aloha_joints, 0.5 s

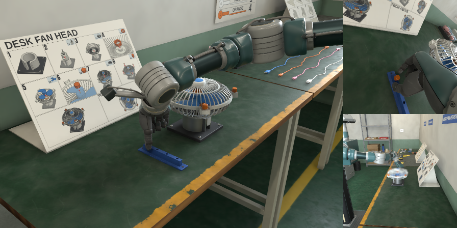R joints 77 -17 -96 62 49 -103 122, 533 202 34, 0 0 -100, 72 -69 0, 15, tips 15 26 124, 15 68 126, 7 43 74, -10 40 66, -22 39 60. Torso joints 630. Base. Camera -6 750 478, 58 -69 -43, -76 -65 2
[1.344, -0.298, -1.677, 1.078, 0.853, -1.793, 2.137, 0.16, 0.015, 0.026, 0.124, 0.015, 0.068, 0.126, 0.007, 0.043, 0.074, -0.010, 0.040, 0.066, -0.022, 0.039, 0.060, 0.630, 0.000, 0.000, 0.000]

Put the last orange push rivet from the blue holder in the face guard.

[1.344, -0.302, -1.677, 1.074, 0.852, -1.792, 2.137, 0.07, 0.015, 0.031, 0.124, 0.016, 0.060, 0.125, 0.006, 0.043, 0.074, -0.010, 0.040, 0.066, -0.021, 0.039, 0.059, 0.630, 0.000, 0.000, 0.000]
